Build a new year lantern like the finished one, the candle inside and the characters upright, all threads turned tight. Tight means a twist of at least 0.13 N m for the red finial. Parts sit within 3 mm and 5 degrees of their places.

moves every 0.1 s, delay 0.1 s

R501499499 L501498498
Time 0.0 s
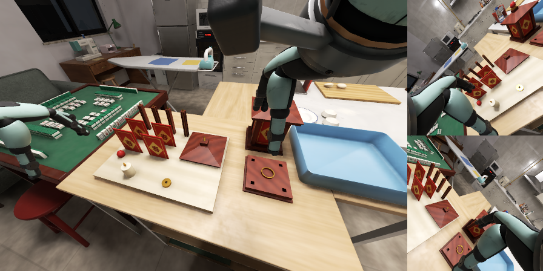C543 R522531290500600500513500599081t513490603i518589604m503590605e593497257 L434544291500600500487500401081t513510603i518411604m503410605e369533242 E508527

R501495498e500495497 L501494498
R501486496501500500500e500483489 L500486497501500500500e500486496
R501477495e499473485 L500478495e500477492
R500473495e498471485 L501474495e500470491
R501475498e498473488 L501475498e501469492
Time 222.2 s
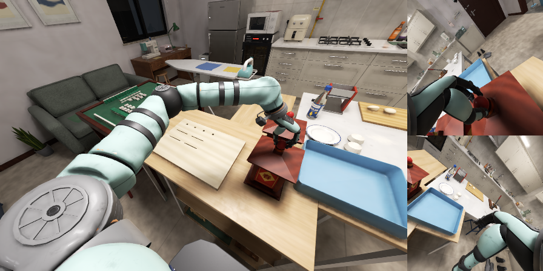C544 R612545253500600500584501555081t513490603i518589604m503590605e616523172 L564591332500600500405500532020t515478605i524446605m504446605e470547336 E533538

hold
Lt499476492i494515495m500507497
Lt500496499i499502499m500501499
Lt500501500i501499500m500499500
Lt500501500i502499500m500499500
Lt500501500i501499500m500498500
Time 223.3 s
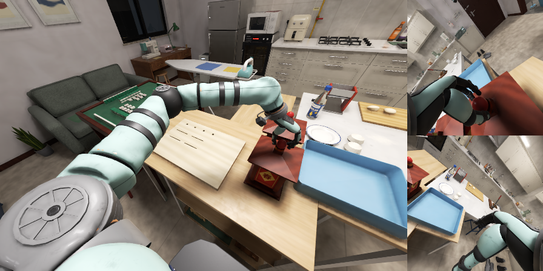C544 R612545253500600500583501555081t513490603i518589604m503590605e617523172 L565591332500600500406500533034t515485605i522438605m504438605e471547336 E533538

hold
Lt499499500
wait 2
Lt500502500i499498500m500498500
L498498499500498500500
L499498499500491500500m500498500
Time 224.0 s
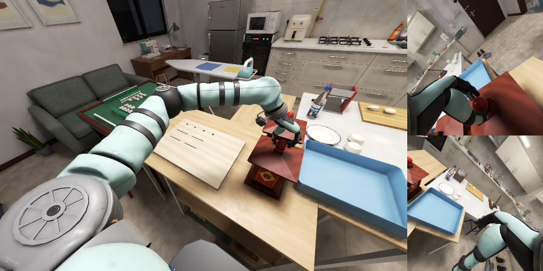C544 R612545253500600500584501555081t513490603i518589604m503590605e617523173 L565591332500600500406500533034t513484605i518437605m503438605e471547336 E533538

L499498500500482500500i500499500
L499498500500471500500
L499498500501464500500
L499498499501466499500
L499498499500471499500
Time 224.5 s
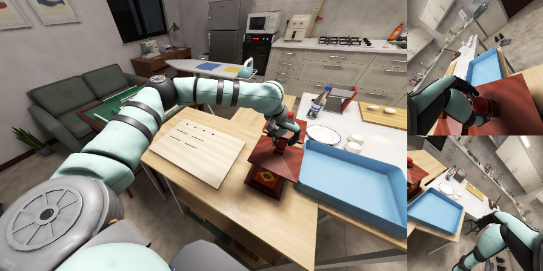C544 R612545253500600500584501555081t513490603i518589604m503590605e617523172 L565591332499600500400499492038t513486605i518435605m503436605e469539336 E533538

L499498500500482499500
hold
hold
hold
Lt500496500i500503500m500503500
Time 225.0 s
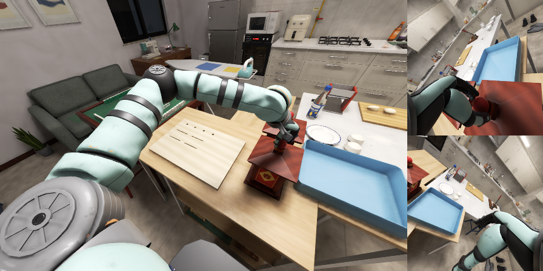C544 R612545253500600500584501555081t513490603i518589604m503590605e616523173 L565591332501600501406501465038t513486605i518435605m503436605e470534335 E533538

L499498499500501500500t500494500i500505500m500505500
Li500505500
L499499499499501500500t500495500i500505500m500505500
Lt500500499i500505500m500505500
L499499500500501500500t500501500i500505500m500505500
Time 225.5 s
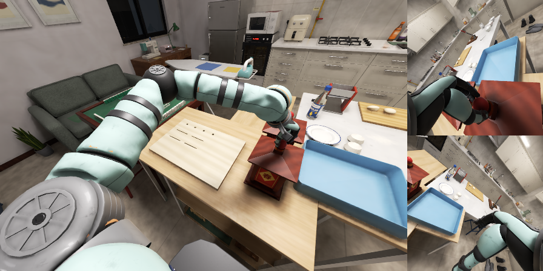C544 R612545253500600500584500555081t513490603i518589604m503590605e617523173 L565591332501600500406501466028t513481605i518441605m503441605e470534335 E533538

Li500501500m500505500
Lm500505500
L498498499500501500500t500498500i500501500m500501500
Lt501485496i500510497m500503498
L498499500500501500500t502473491i499518494m501507496
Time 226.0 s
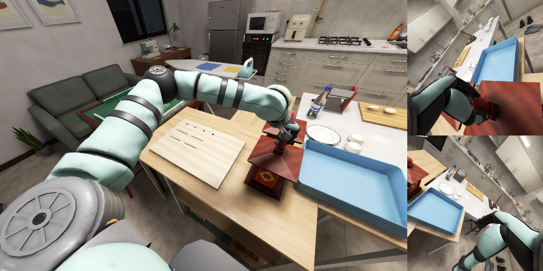C544 R612545253500600500584501555081t513490603i518589604m503590605e616523173 L565591332500600500405500467026t513483605i518443606m503446606e470534335 E533538

Lt503471490i499519493m501509496
L499498500500502500500t502474491
L499498500500505500500t502474491m500510497
L499498499500508500500
L498498499500510500500
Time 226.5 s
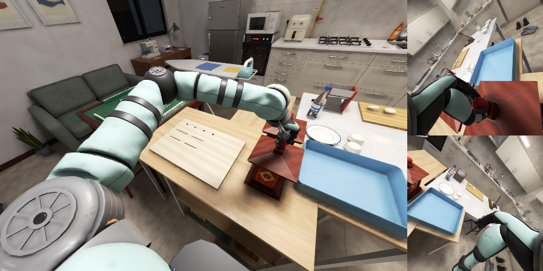C544 R612545253500600500584500555081t513490603i518589604m503590605e617523173 L565591332500600500404500472022t513480604i517445605m503446605e470535335 E533538

L498499499500512499500
L498499499500514499500t501470488i500521492m501509495
L498499499500516500500t500467486i500523491m501510495
L499499499500516500500t500464483i499525489m501511494
L499499499500515500500t497464483m501510495
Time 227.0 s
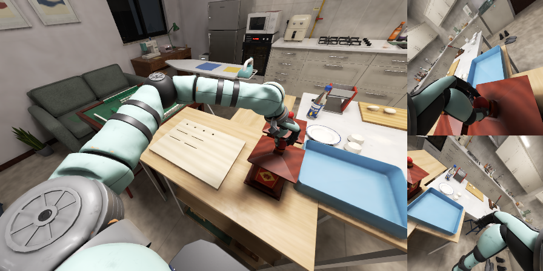C544 R612545253500600500584500555081t513490603i518589604m503590605e617523173 L565591332500600500400500495020t518479604i520445605m503448604e468539336 E533538

L498498499500515500500
L498498499500516500500
L499499499500516500500
L499499499500516500500t494465484
L498499499500516500500
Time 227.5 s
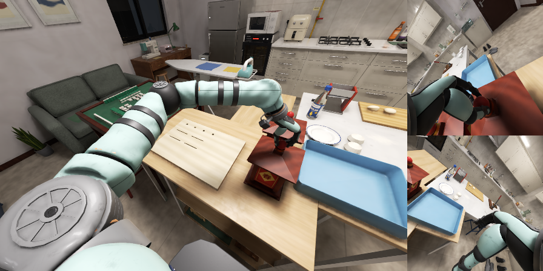C544 R612545253500600500583501555081t513490603i518589604m503590605e616523172 L565591332500600500403500524019t521479604i520445605m502449604e470545336 E533538

L498499498500512499500t491465483m502508496
L498499499500508500500
L498498500500499500500t489465483
hold
hold
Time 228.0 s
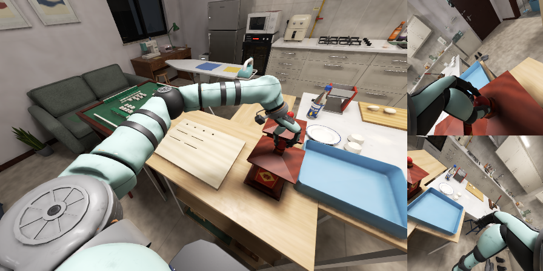C544 R612545253500600500584501555081t513490603i518589604m503590605e616523172 L565591332500600499407500537019t522479604i520445605m504449604e471548336 E533538

Lt488465483
L499499499
Lt487465483
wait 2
Lt486465483
Lt492473490i497518494m501506498
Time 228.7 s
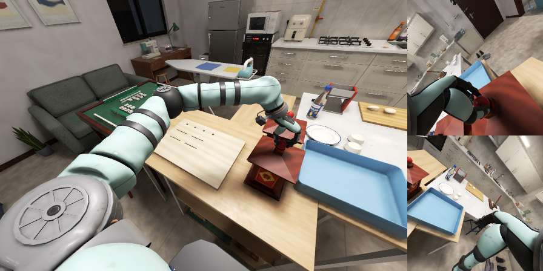C544 R612545253500600500584501555081t513490603i518589604m503590605e617523173 L565591332500600499406501535019t521479604i520445605m504449604e471548336 E533538

Lt496492498i499505498m500502499
Lt500501500i500499500m500499500
Lt500502500i501499500
Lt499502500i501499500m500498500
Lt498502500i501498500m500497500
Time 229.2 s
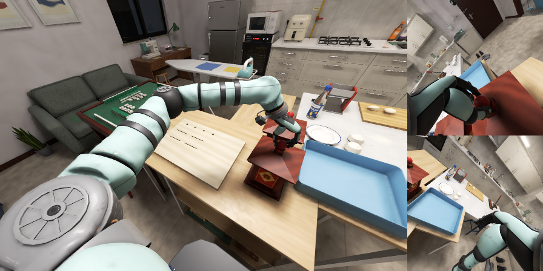C544 R612545253500600500584501555081t513490603i518589604m503590605e617523172 L565591332500600499407501536023t523481604i520442606m503448604e471548336 E533538

Lt496505500i500495500m500492500
Lt493504500i498495499m500490500
Lt493502501i498497500m500492501
Li498499500m500497501
Lt496499500
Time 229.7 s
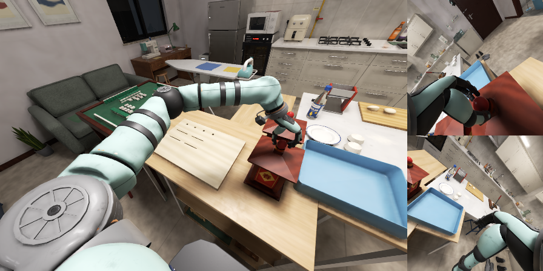C544 R612545253500600500584500555081t513490603i518589604m503590605e617523173 L565591332500600499407501537035t516485604i519438605m503437605e471548336 E533538

hold
Li499500500
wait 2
L498490499t500503500i500496500m500496500
L498481499t500509500i500491500m500490500
L498474498t500513500i500487500m500487500
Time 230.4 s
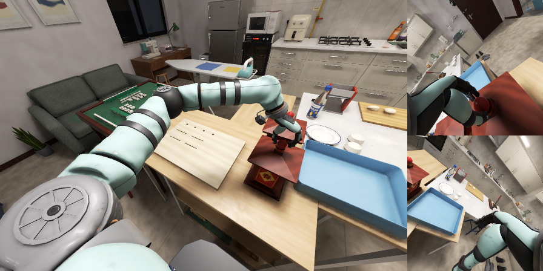C544 R612545253500600500584501555081t513490603i518589604m503590605e616523172 L565589332500600499407501537035t513484604i518437605m503438605e471547336 E533538

L496468496i500490500
L491465488
L486466478
L481474472
L479483470
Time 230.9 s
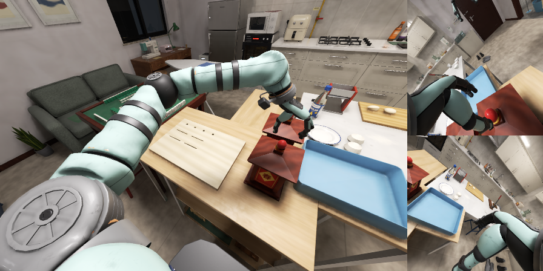C544 R612545253500600500583501555081t513490603i518589604m503590605e616523172 L562573326501600500407501537060t513497604i518425605m503425605e468537336 E533538

L482489474e487485499
L486492479e490489499
L490494485
L493497491
L496498496
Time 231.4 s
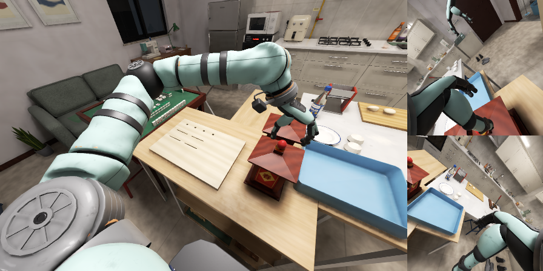C543 R612545253500600500584501555081t513490603i518589604m503590605e617523173 L554567314501600500407501536060t513497604i518424605m503425605e461531336 E533538

L498498498
hold
hold
hold
hold
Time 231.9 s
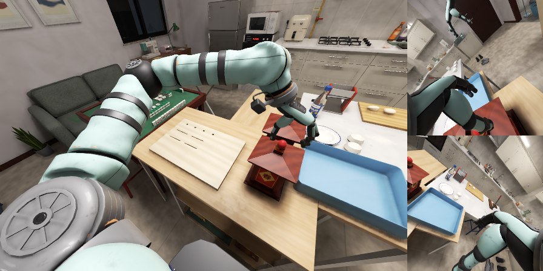C544 R612545253500600500584501555081t513490603i518589604m503590605e617523173 L553567313500600499407501537060t513497604i518424605m503425605e460531336 E533538

hold
hold
hold
hold
hold
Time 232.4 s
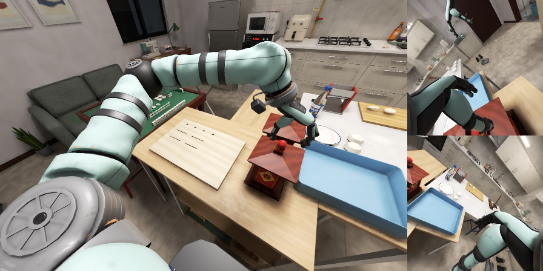C544 R612545253500600500584501555081t513490603i518589604m503590605e617523173 L553567313500600499407501537060t513497604i518424605m503425605e460531336 E533538

done
